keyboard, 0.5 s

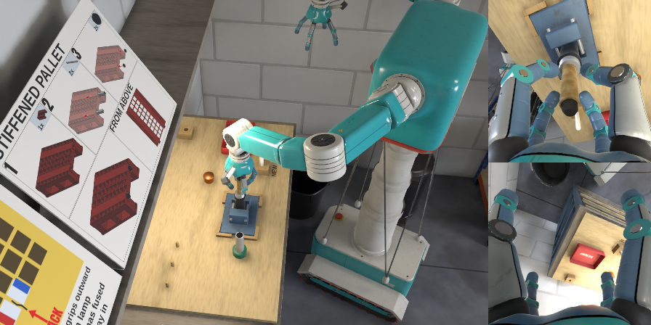R 247 1028 1507, 0 100 0, -49 0 -87, 126, tips 0 -73 123, 72 0 123, 0 72 123, -72 0 123. L -17 1207 993, 0 100 0, -95 -1 -32, 37, tips 0 25 123, 25 0 123, 0 -25 123, -25 0 123. Base. Camera 1388, 0 74 67, 100 0 0

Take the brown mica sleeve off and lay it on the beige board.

L> d1 r3 x15 thumb 0 -9 0 index -8 0 0 middle 0 7 0 ring 8 0 0
